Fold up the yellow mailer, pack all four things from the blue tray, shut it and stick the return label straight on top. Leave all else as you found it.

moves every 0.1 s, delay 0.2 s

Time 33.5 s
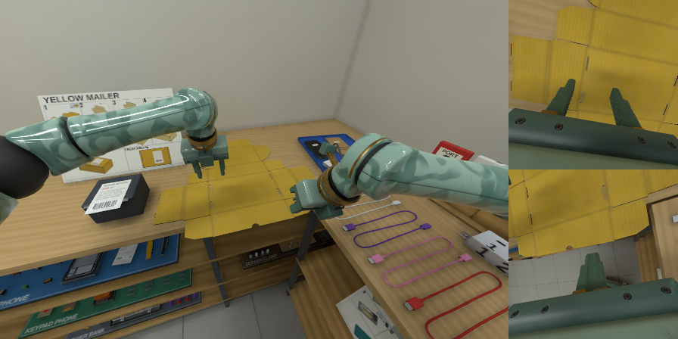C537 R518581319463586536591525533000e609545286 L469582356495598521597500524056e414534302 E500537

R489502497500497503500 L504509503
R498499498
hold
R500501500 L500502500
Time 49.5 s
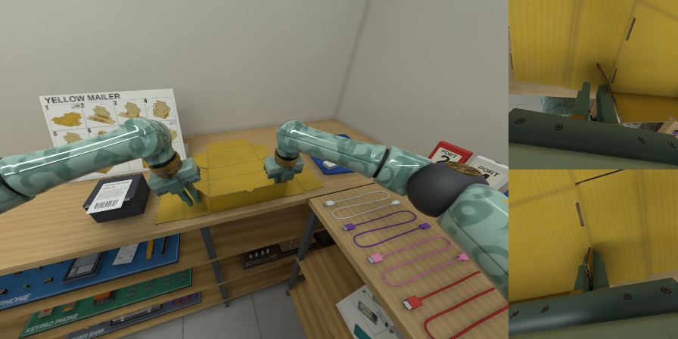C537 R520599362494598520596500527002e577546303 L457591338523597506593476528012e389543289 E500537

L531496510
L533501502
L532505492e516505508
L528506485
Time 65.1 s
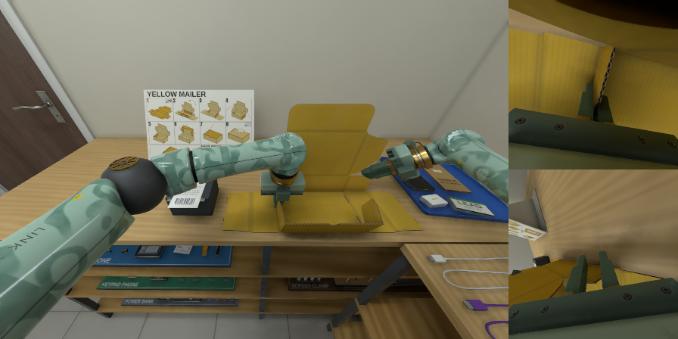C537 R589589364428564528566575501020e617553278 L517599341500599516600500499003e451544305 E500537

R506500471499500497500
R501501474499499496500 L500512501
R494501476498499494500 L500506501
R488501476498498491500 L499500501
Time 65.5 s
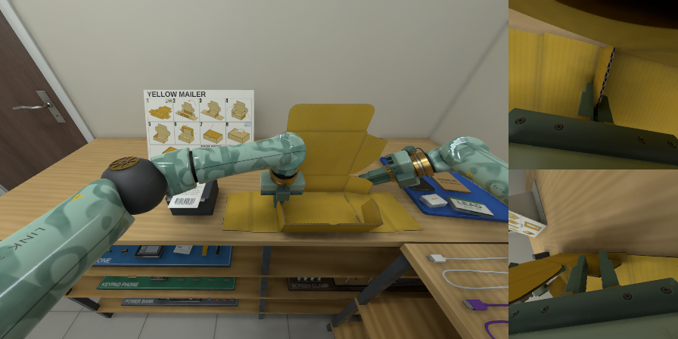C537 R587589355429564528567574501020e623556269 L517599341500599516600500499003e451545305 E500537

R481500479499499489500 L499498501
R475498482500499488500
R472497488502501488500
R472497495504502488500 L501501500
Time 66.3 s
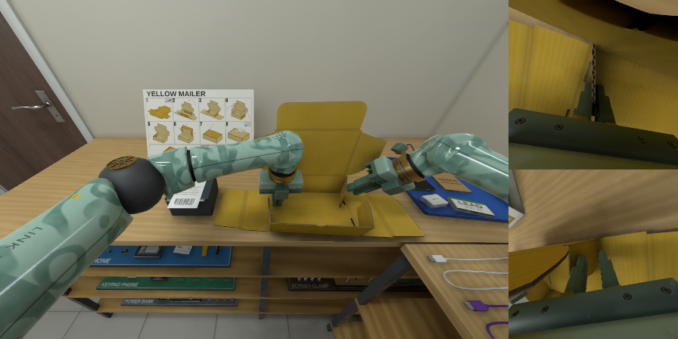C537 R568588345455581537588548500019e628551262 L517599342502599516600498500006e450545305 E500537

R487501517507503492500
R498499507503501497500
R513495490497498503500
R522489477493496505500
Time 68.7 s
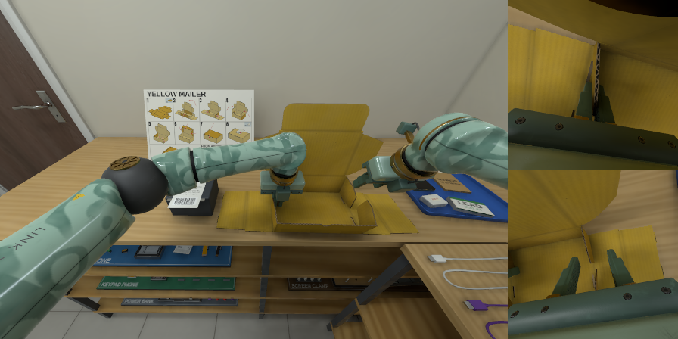C537 R575576338500585552600500500044e628544263 L517599342499599516600501500006e451544305 E500537

R495545500500501500500e498513500
R498533506
R499520512
R499513516
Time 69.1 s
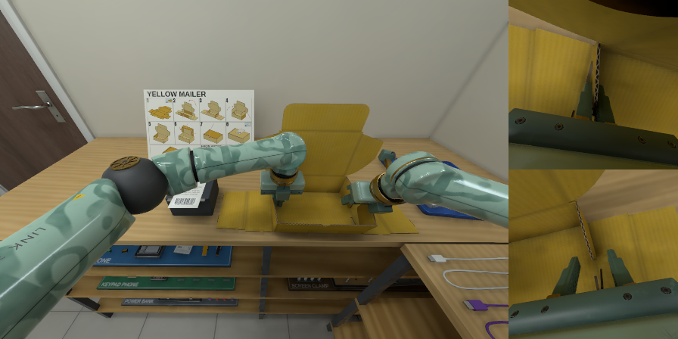C537 R571594337502586552600500497044e627549264 L517599342499599516600501500006e451544305 E500537

R500515515 L501512498
R500515509 L501506498496502499500
R500513503 L501500499494502499500
L502499500
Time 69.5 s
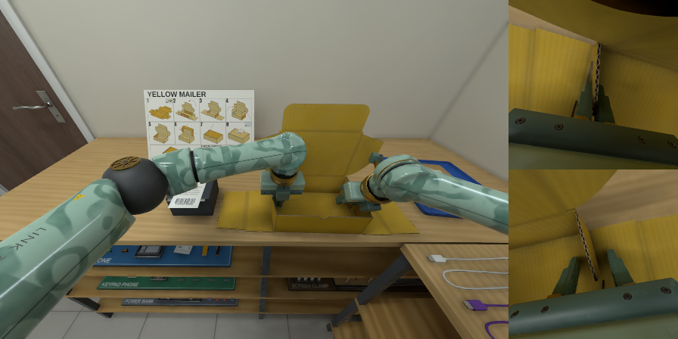C537 R571598343501586551600500497044e625552267 L517599341499599515600501500005e451544305 E500537

R500510500
hold
R500510500
R500510500501500500460
R500510500501500500460
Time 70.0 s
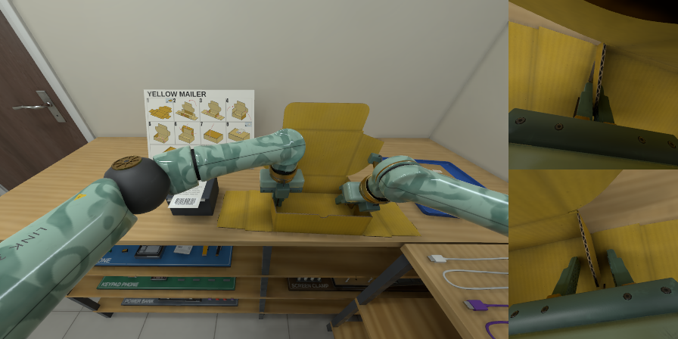C537 R571598343502586551600500497044e625552267 L516599341499599511600501500004e452544305 E500537

R500511500501500500462 L503501499
L503501499
hold
hold
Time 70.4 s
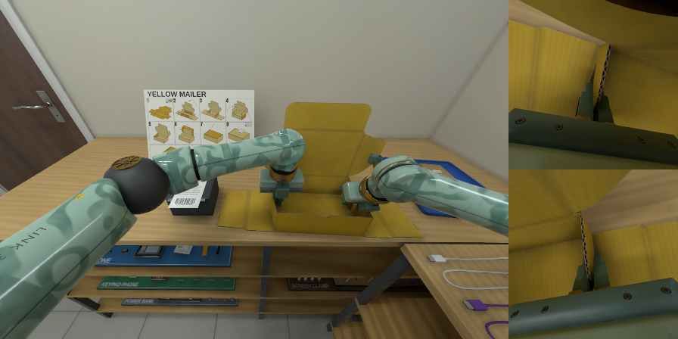C537 R571598343503586551600499495004e625552267 L516599341499599511600501500003e452544305 E500537

hold
R498508500
R499506500
R502506500
R506505500
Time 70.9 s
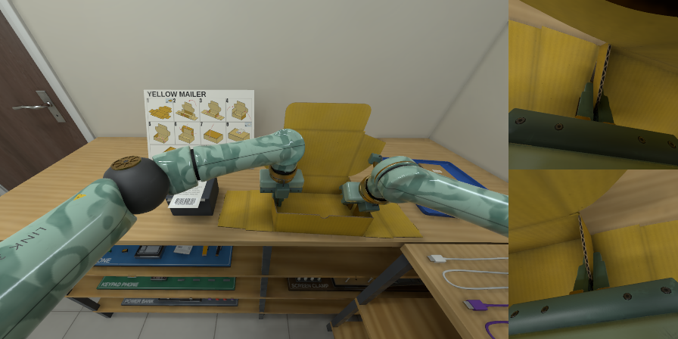C537 R572598343504586551600499495003e625552267 L516599341499599511600501500003e452544305 E500537

R509506500
R511506501
R508508501
R506510501
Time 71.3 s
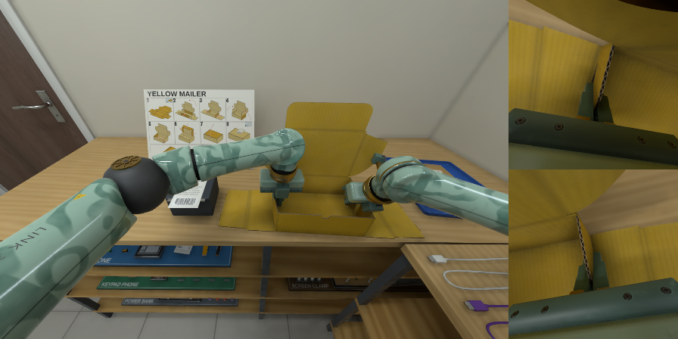C537 R573598343502586551600500497003e626552265 L517599341500599511600500499003e452544304 E500537

hold
hold
R504509501 L501500500498500500540
R504508501 L501497500498500500540
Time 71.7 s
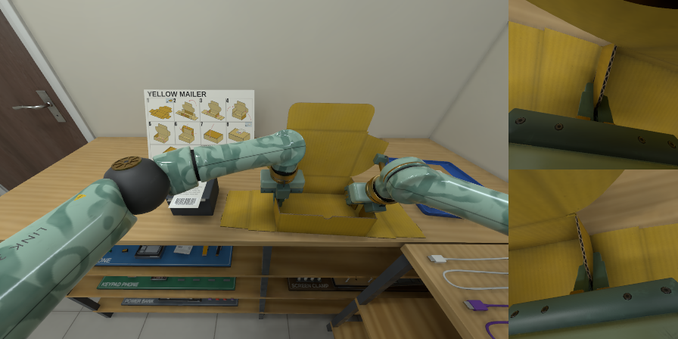C537 R574598343501585552600500498003e627552264 L517599341500599512600500499002e452544305 E500537

L501479498499500499540
R504507501 L500459496500500499528
L499448493
L496450491501500500500
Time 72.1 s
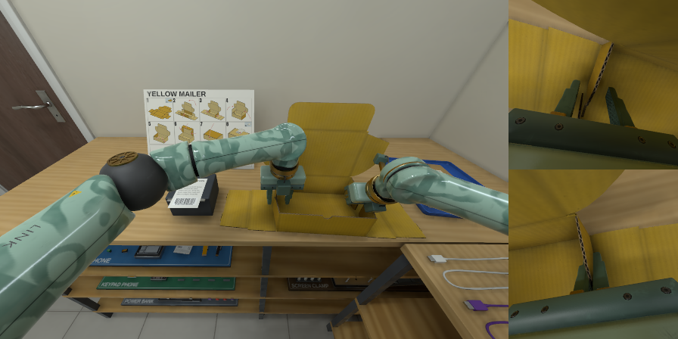C537 R574598343501585552600500498002e627552264 L517593340501599511600499499056e452542305 E500537

L485461484505501499500
L472474477509502498500
L464488473512503497500
R503507500500501500500 L461498471513503497500e444500496
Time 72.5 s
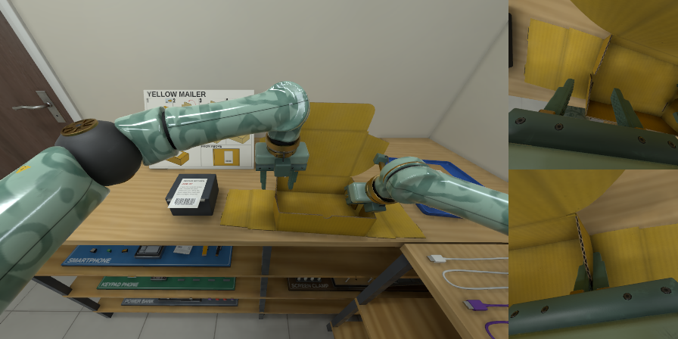C537 R574598343501585552600500498002e627552264 L510573334503598519600498497060e440527305 E500537

R503508500500501503500 L461505471513503496500e447506493
R503508500500501506500 L462511472513503497500
R503508500500501507500 L471525478509502498500
R503508500500501508500 L482541486505501499500
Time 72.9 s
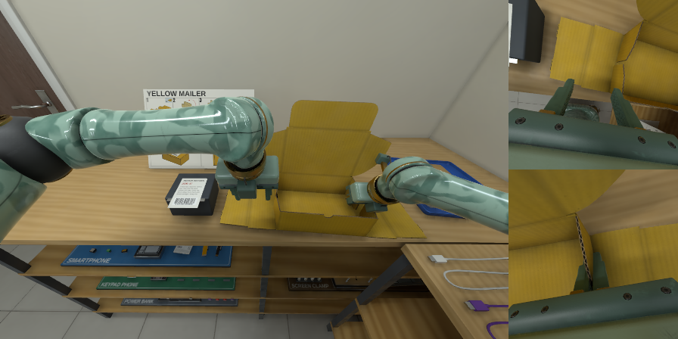C537 R575598343498585552600503498002e627552263 L496572323509593536599493492060e422527303 E500537

R503509500500501509500 L492551494502501499500
R503509500500501509500 L498550499501501500500e496542499
R503509501500501506500 L501532507503503500500e497532498
L502513514506506501500
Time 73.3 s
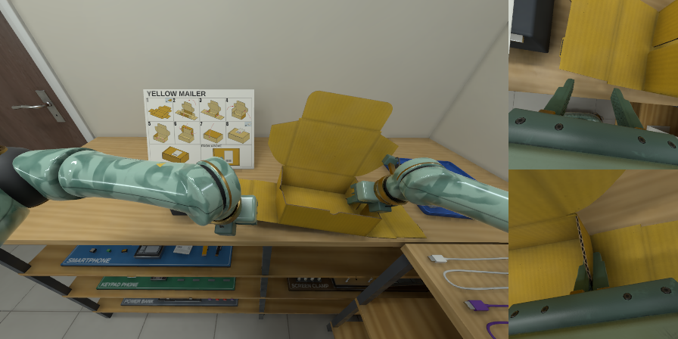C537 R575598343488584553599516498002e629551260 L489589318512590543599492490060e411537301 E500537

L501501517508508500500
L501499517507508499500
R502509501500501498500 L502494512506507495500
R502509501500501496500 L504490506504506490500
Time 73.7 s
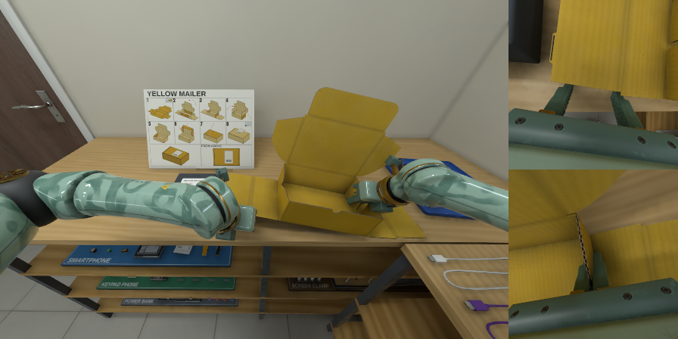C537 R575598343485584553598519498002e630551258 L489595323516586549598493480060e410547300 E500537

R502509500500501493500 L508491503502506485500
R502508500499501490500 L511495502501505483500
R502508500499500489500 L515498502500505482500
R502508500499500489500 L518497502500506482500
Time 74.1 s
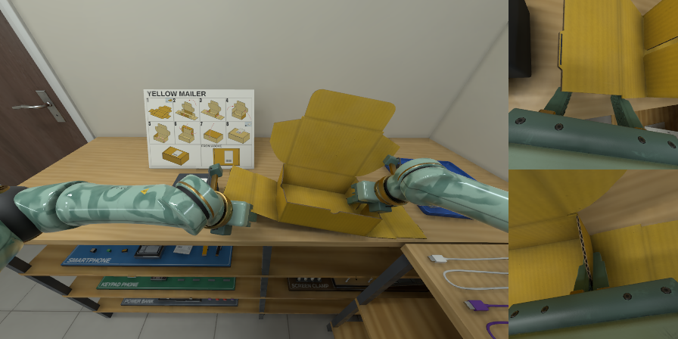C537 R575598343491585553599512496002e629551260 L492592325536578550593477470059e401554295 E500537

R502508500500500490500 L520495504499507483500
L521492509499507485500
R503510500500499496500 L518486523501506489500
R503512500 L515480538502505492500
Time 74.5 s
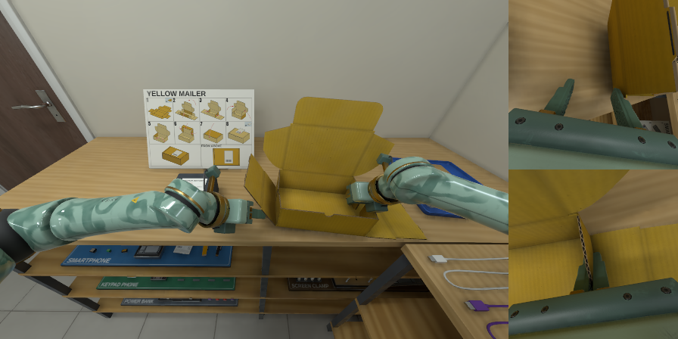C537 R575598343500585552600503496003e627552263 L500590327558568545581456462059e398561291 E500537

L514475546502503496500
L516472544502501498500
R502512500 L523476526501501498500
R502512500499500498500 L529486508500501497500
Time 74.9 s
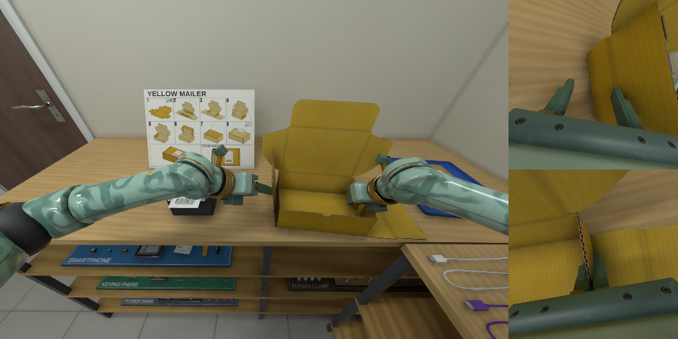C537 R575598343501585553600501497003e627552263 L506580343565562544576451457059e404557296 E500537

L529503490500500499500
L526516479500498503500
L519519482500494508500
L512515493500490513500
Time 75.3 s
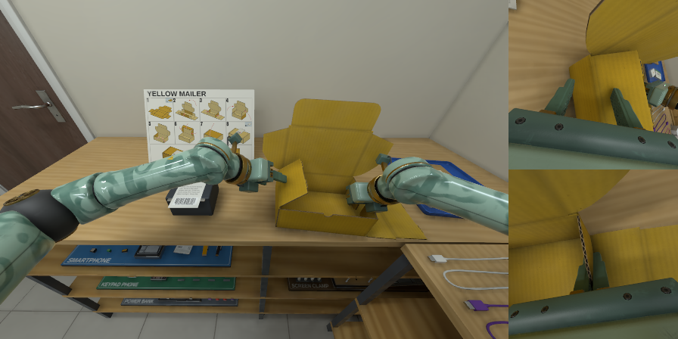C537 R575598343501585552600501497003e627552263 L515578343566561544575450457059e410556299 E500537

L507511500501488516500
L505510503501488516500
L503511504501488516500
L502512504500488516500
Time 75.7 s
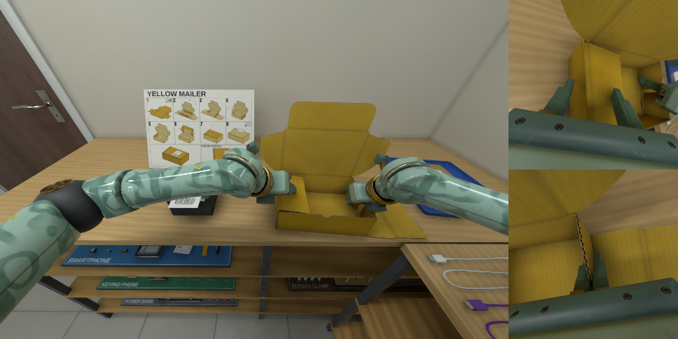C537 R575598343502585552600500497003e627552264 L520583340548571552588465467060e421554303 E500537

L501512504500488516500
L501512504500489515500
L500512503498492512500
L499512502494494509500
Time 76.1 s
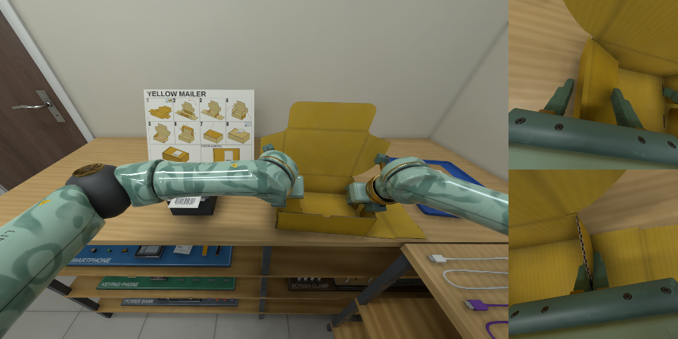C537 R575598343502585552600500497003e627552264 L520588341522578559598486483060e435548306 E500537

L498511502492495508500
L499510502492496507500
L499507502495498504500
hold
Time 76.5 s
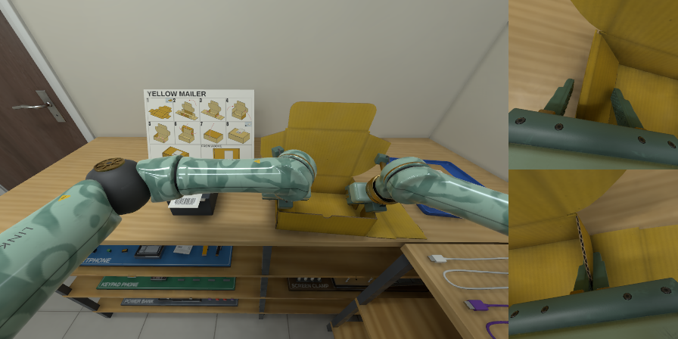C537 R575598343502585552600500497003e627552264 L520592342506584554600498492060e444546306 E500537

L500502501
hold
L500502502499500501460
L493506505498500503460
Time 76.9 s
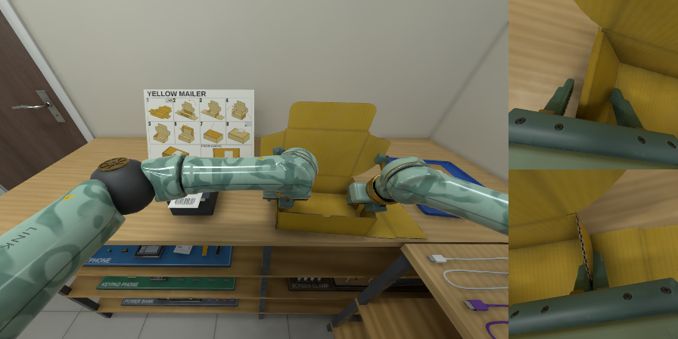C537 R575598343502585552600500497003e627552264 L519593342504586551600499493060e446545305 E500537

L487509509497500505460
L487508508498500505490
L489508508498499505490
L493508506499498504490
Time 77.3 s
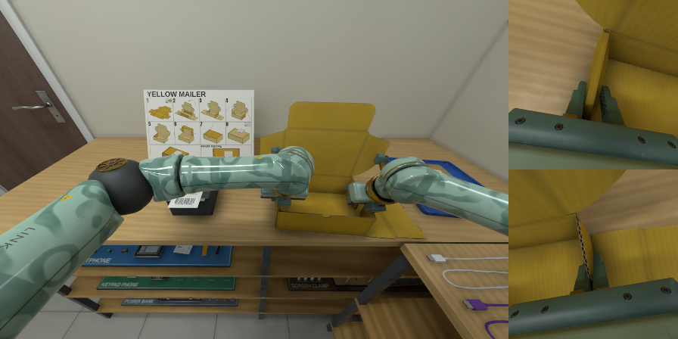C537 R575598344502585552600500497002e626552265 L517593343504587549600501492021e445546306 E500537

L493507506500498504481
hold
hold
hold
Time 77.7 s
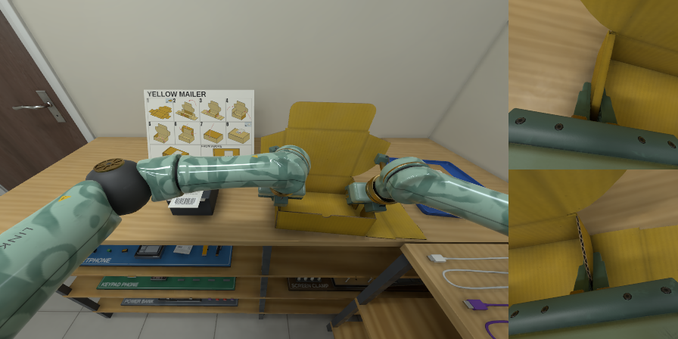C537 R575598343502585552600500497002e627552265 L516594344503587549600501491009e444546306 E500537

hold
L494512505500497505507
L493517505501496506500
L492521505501495507507
L492519505501495506507
L492517504500495505507
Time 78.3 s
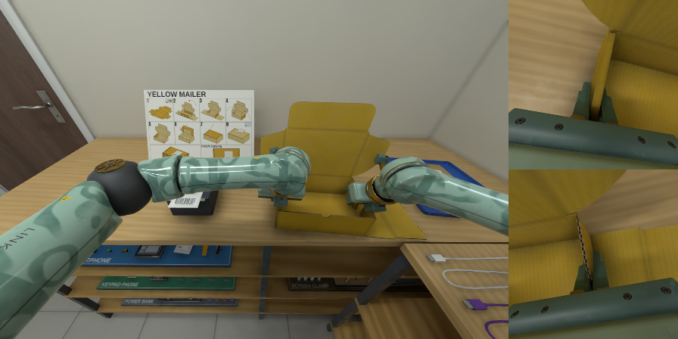C537 R575598343502585552600500497002e626552265 L516595344502587550600503491012e444546306 E500537

L493515504500496504507
L493515505501497504500
L494514505501497504507
hold
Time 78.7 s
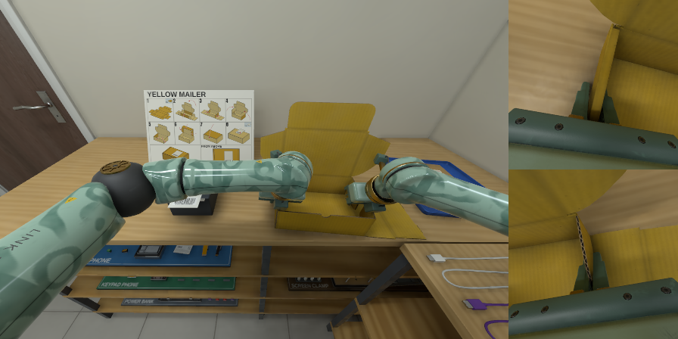C537 R575598343502585552600500497002e626552265 L516597344499587549600505493014e445547306 E500537

L494514505
hold
hold
hold
